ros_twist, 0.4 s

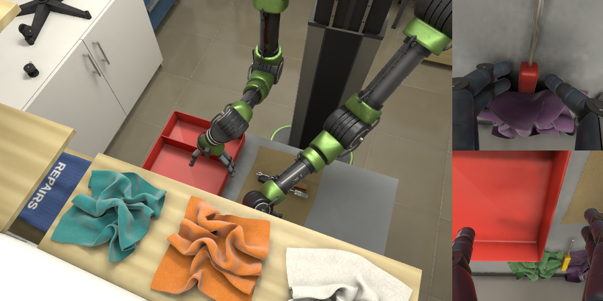R 461 -289 126, 24 2 -97, -13 99 -1, 126, tips 0 -75 146, 12 74 147, -12 74 147. L 652 -15 21, 34 -1 -94, 2 100 0, 40, tips 0 29 145, 12 -28 147, -12 -28 146. Base. Camera 891 22 1183, -42 -24 -88, -37 93 -8

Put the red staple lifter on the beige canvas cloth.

right_twist: {linear: {x: 0.000, y: 0.000, z: 0.000}, angular: {x: 0.00, y: 0.00, z: 0.00}}
right_gripper: {position: 0.126}
right_thumb: {thumb_x: 0.000, thumb_y: 0.000, thumb_z: 0.000}
right_index: {index_x: 0.000, index_y: 0.000, index_z: 0.000}
right_middle: {middle_x: 0.000, middle_y: 0.000, middle_z: 0.000}
left_twist: {linear: {x: 0.000, y: 0.000, z: -0.001}, angular: {x: 0.01, y: 0.00, z: 0.00}}
left_gripper: {position: 0.034}
left_thumb: {thumb_x: 0.000, thumb_y: -0.009, thumb_z: 0.000}
left_index: {index_x: 0.000, index_y: 0.011, index_z: 0.001}
left_middle: {middle_x: 0.000, middle_y: 0.011, middle_z: 0.000}
cmd_vel: {linear: {x: 0.000, y: 0.000}, angular: {z: 0.000}}
